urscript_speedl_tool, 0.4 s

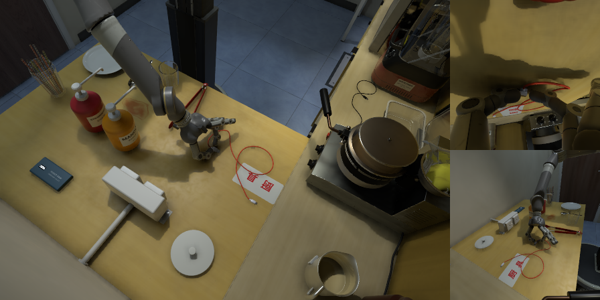R 14 892 520, 58 80 -12, 45 -19 87, 14, tips 0 -20 158, 30 124 158, 0 18 160, -30 124 158. Camera 902, 6 87 50, 100 -6 0

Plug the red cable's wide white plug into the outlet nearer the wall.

speedl(in_tool([0.000, -0.001, 0.000, 0.00, 0.00, 0.00]), a=5)
rq_move(247)
set_thumb([0.000, 0.005, -0.001])
set_index([0.000, 0.000, 0.000])
set_middle([0.000, -0.013, 0.000])
set_ring([0.000, 0.000, 0.000])
